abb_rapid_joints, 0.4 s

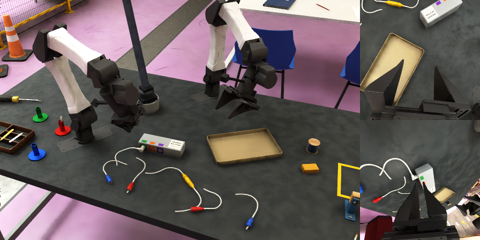R joints 21 -25 131 59 69 -8, 211 -183 948, 11 42 -90, -54 78 30, 15. L joints 7 0 117 57 58 94, 331 139 967, 3 -54 -84, -99 6 -8, 75. Camera 1115 -555 1680, -68 44 -59, 54 84 0
T_ROB_R: MoveAbsJ [21.0,-24.9,130.6,58.5,69.1,-7.7], vmax, fine, tool0;
T_ROB_R: g_MoveTo 14.8;
T_ROB_L: MoveAbsJ [6.9,-0.4,117.5,56.6,58.0,93.8], vmax, fine, tool0;
T_ROB_L: g_MoveTo 75.0;

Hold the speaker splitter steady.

T_ROB_R: MoveAbsJ [21.0,-25.0,130.6,58.5,69.3,-7.7], vmax, fine, tool0;
T_ROB_L: MoveAbsJ [17.0,10.7,105.8,61.3,59.4,87.2], vmax, fine, tool0;
